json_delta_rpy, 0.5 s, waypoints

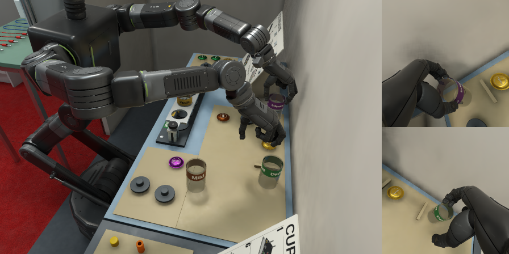R 674 -218 143, -1 1 -100, 100 1 -1, 70, tips 15 4 124, 24 89 126, 7 90 125, -10 41 66, -21 39 59. L 725 24 125, 0 0 -100, -100 -1 0, 48, tips 18 -15 125, 23 -79 125, 6 -78 125, -10 -43 56, -22 -42 51. Base. Camera 630 -805 660, -19 74 -65, 97 25 0

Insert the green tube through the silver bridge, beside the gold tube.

{"right": {"position": {"x": 53.6, "y": -27.4, "z": -27.2}, "rotation": {"roll": -0.2, "pitch": -0.6, "yaw": 0.2}, "thumb": {"thumb_x": -0.1, "thumb_y": 0.3, "thumb_z": 0.0}, "index": {"index_x": 0.0, "index_y": 0.4, "index_z": -0.1}, "ring": {"ring_x": 0.0, "ring_y": 0.0, "ring_z": 0.2}, "little": {"little_x": 0.2, "little_y": 0.0, "little_z": 0.0}}, "left": {"position": {"x": -58.5, "y": 0.6, "z": 15.8}, "rotation": {"roll": -0.8, "pitch": 0.3, "yaw": 4.5}, "grip": 0.35, "thumb": {"thumb_x": 2.0, "thumb_y": -45.0, "thumb_z": -16.0}, "index": {"index_x": -2.6, "index_y": 26.0, "index_z": -6.0}, "middle": {"middle_x": 0.0, "middle_y": 22.3, "middle_z": -8.0}, "ring": {"ring_x": -0.2, "ring_y": -0.3, "ring_z": -0.1}, "little": {"little_x": 0.7, "little_y": 0.9, "little_z": 0.4}}}
